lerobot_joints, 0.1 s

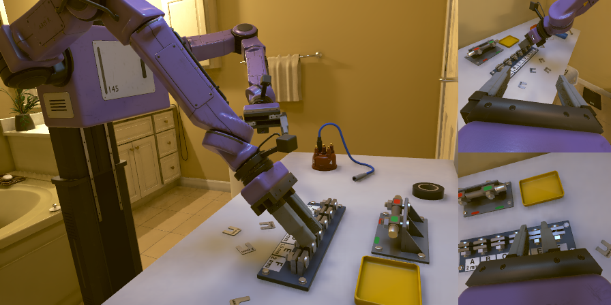R joints 115 2 10 83 39 17 129, 682 -194 51, 67 -1 -75, -2 -100 0, 27. L joints 107 49 46 115 79 -13 12, 507 42 155, 39 -84 -37, -91 -42 -1, 94. Torso joints 762. Camera 827 -672 328, -49 83 -26, 87 49 -9
{"right_j1.pos": 114.6, "right_j2.pos": 1.6, "right_j3.pos": 10.4, "right_j4.pos": 83.4, "right_j5.pos": 39.3, "right_j6.pos": 17.2, "right_j7.pos": 129.4, "right_grip.pos": 29, "left_j1.pos": 106.7, "left_j2.pos": 49.3, "left_j3.pos": 45.6, "left_j4.pos": 115.5, "left_j5.pos": 79.2, "left_j6.pos": -13.0, "left_j7.pos": 12.5, "left_grip.pos": 100, "t1.pos": 762.4}

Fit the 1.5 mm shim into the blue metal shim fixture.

{"right_j1.pos": 114.0, "right_j2.pos": 1.8, "right_j3.pos": 10.7, "right_j4.pos": 83.1, "right_j5.pos": 38.9, "right_j6.pos": 17.5, "right_j7.pos": 129.4, "right_grip.pos": 0, "left_j1.pos": 106.7, "left_j2.pos": 49.2, "left_j3.pos": 45.6, "left_j4.pos": 115.3, "left_j5.pos": 79.1, "left_j6.pos": -13.1, "left_j7.pos": 12.6, "left_grip.pos": 100, "t1.pos": 762.3}
